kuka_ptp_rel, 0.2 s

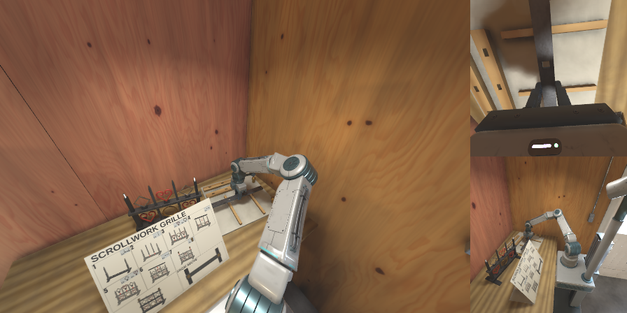R joints 69 62 58 93 -59 61 -73, 534 -298 88, 0 1 -100, -99 16 0, 27. Torso joints 597. Base. Camera -2 98 790, 69 -48 -54, -57 -82 0

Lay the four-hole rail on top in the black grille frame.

PTP_REL {A1 -0.97, A2 -3.95, A3 1.79, A4 3.81, A5 2.63, A6 0.21, A7 3.92}
GRIP(0.2)
